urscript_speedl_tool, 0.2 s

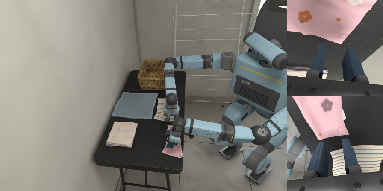R 103 970 1003, 0 100 0, -98 0 18, 27. L 71 973 801, -30 95 5, -17 0 -98, 32. Camera 1783, -5 60 80, 100 9 0

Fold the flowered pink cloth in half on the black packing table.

speedl(in_tool([-0.051, 0.034, 0.140, 0.00, 0.00, 0.00]), a=5) # right
rq_move(181) # right
speedl(in_tool([-0.073, 0.005, 0.145, 0.00, -0.36, 0.00]), a=5) # left
rq_move(169) # left
